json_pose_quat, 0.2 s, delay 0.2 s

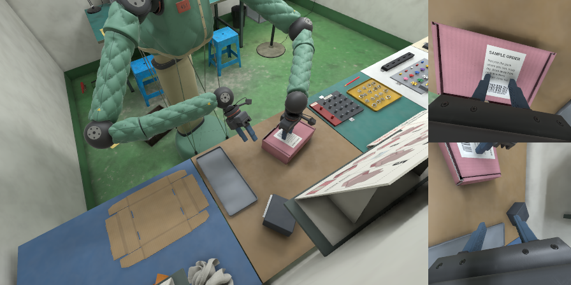R 698 -243 184, 70 -3 -71, 71 -3 71, 60. L 784 -50 87, 3 0 -100, -5 -100 0, 40. Base. Camera 990 -685 905, -45 37 -81, 73 68 -9
{"right": {"position": [0.698, -0.243, 0.184], "rotation": [0.275, 0.668, 0.639, 0.264], "gripper": 0.060}, "left": {"position": [0.784, -0.050, 0.087], "rotation": [0.001, 1.000, -0.023, 0.015], "gripper": 0.040}, "base": [0.000, 0.000, 0.000]}

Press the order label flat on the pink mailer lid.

{"right": {"position": [0.697, -0.242, 0.185], "rotation": [0.277, 0.667, 0.639, 0.264]}, "left": {"position": [0.750, -0.048, 0.086]}}
